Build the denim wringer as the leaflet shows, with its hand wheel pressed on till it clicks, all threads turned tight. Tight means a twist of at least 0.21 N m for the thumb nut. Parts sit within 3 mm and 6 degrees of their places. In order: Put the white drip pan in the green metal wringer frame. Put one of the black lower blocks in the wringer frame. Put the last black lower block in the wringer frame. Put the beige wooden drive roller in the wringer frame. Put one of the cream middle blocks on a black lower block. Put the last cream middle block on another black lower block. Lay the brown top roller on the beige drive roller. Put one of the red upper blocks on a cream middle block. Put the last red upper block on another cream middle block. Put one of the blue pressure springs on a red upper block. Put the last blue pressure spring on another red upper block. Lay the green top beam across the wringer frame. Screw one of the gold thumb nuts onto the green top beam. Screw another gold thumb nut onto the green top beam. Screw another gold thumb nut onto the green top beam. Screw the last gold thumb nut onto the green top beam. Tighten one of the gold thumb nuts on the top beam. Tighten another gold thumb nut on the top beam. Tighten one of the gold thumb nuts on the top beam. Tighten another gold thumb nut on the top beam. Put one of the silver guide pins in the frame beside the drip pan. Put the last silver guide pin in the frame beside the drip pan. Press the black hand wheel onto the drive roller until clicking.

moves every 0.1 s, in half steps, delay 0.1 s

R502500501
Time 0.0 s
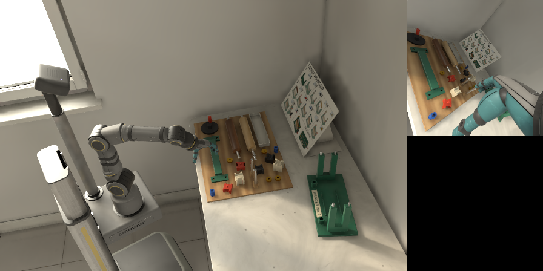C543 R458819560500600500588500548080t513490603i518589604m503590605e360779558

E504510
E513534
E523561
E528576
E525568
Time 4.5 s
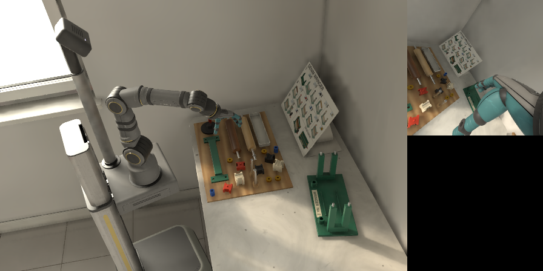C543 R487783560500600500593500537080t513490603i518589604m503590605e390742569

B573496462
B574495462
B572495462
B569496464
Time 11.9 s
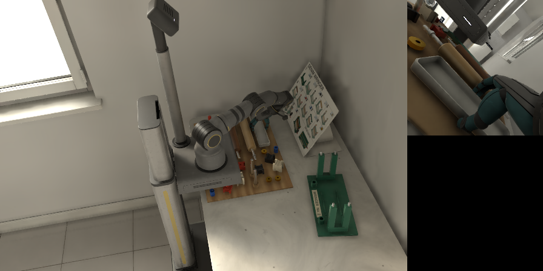C543 R524881664478598498403478488057t513503604i518573605m503573605e515804618

Rt501525498i500485499m501493499
hold
Ri499485498m500493499
Ri499485498
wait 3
R498498498
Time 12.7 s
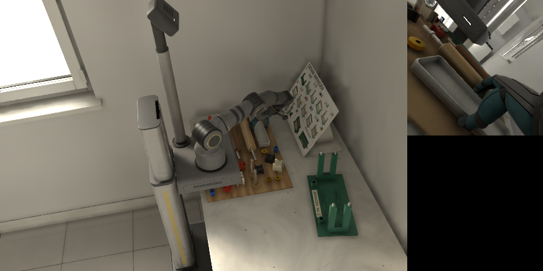C543 R524882664478598498403478488054t513505604i518571605m503572605e516804618

R498486498
R498472498
R498458498
R498450498
R498448500
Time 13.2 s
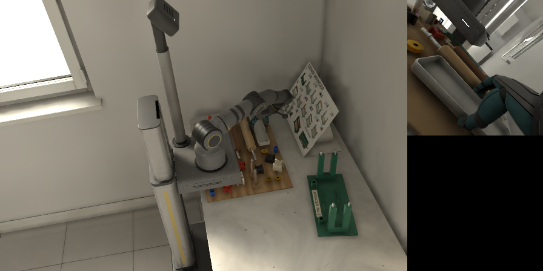C543 R524878663478597497403478488054t513505604i518571605m503572605e516801618

R498452500
R500466498
R500480498
R500492498500500502500
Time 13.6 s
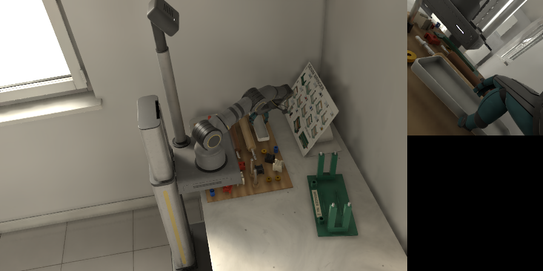C543 R523871664478597498403478488054t513505604i517571605m503572605e515796617

hold
hold
hold
R500478498
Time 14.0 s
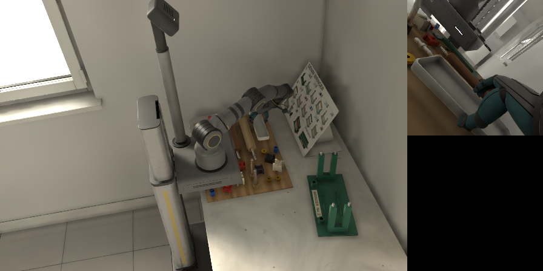C543 R523870664477597497403477488054t513505604i517571605m503572605e516796617

R500456498
R500440498
R500442498
R500458496
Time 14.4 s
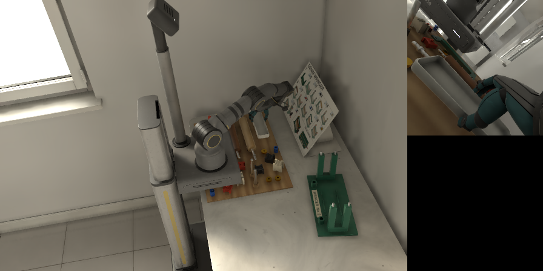C543 R523865664477597498403477488054t513505604i517571605m503572605e515792616

hold
hold
hold
hold
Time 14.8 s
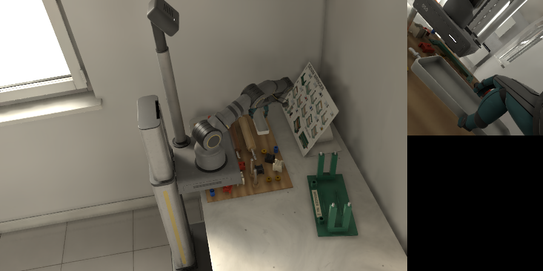C543 R523860663477597497403477488054t513505604i517571605m503572605e515789615

R500472500
R500442500
R500408498
R500394498
R500396498
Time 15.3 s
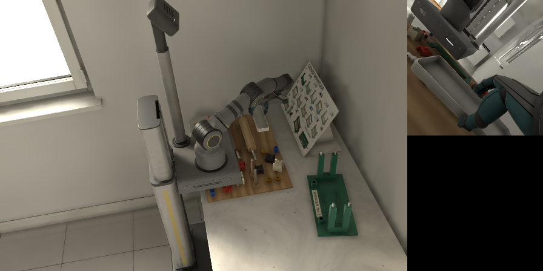C543 R523854664477597497403477488054t513505604i517571605m503572605e514786614

R502414498
R500444498
R500470498
hold
